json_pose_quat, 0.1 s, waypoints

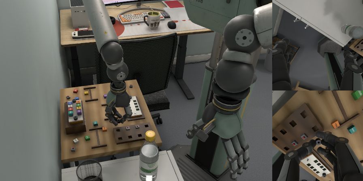R 450 -133 869, 0 -1 -100, 52 -85 1, 10, tips 0 -12 145, 23 5 145, 0 16 148, -23 5 145. L 484 309 1095, 0 0 -100, 0 -100 0, 126, tips 0 76 145, 23 -74 147, 0 -74 147, -23 -74 147. Camera 935 525 1629, -53 -60 -60, -76 65 1
{"right": {"position": [0.450, -0.133, 0.869], "rotation": [0.003, 0.963, 0.271, 0.001], "gripper": 0.010, "thumb": [0.000, -0.012, 0.145], "index": [0.023, 0.005, 0.145], "middle": [0.000, 0.016, 0.148], "ring": [-0.023, 0.005, 0.145]}, "left": {"position": [0.484, 0.309, 1.095], "rotation": [0.001, 1.000, 0.000, -0.001], "gripper": 0.126, "thumb": [0.000, 0.076, 0.145], "index": [0.023, -0.074, 0.147], "middle": [0.000, -0.074, 0.147], "ring": [-0.023, -0.074, 0.147]}}

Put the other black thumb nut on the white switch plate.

{"right": {"position": [0.383, -0.138, 0.870], "rotation": [0.001, 0.898, 0.439, 0.000], "gripper": 0.000, "thumb": [0.000, -0.007, 0.143], "middle": [0.000, 0.006, 0.145]}, "left": {"rotation": [0.001, 1.000, 0.002, -0.001]}}
